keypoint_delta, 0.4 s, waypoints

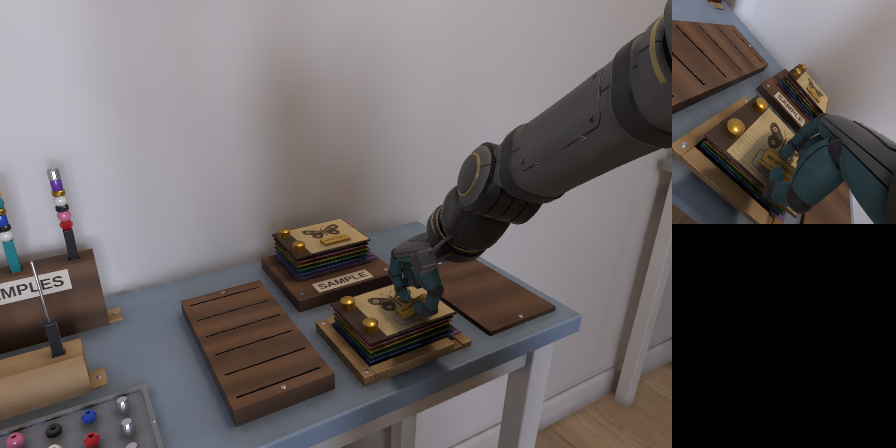R 87 343 527, 0 100 0, -47 0 89, 7, tips 15 25 91, 15 51 92, 5 38 52. Base. Camera 399, -1 40 92, 100 2 0

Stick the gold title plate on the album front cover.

R500502498497500507503500493t500506497i501493497m500500500 B500500500
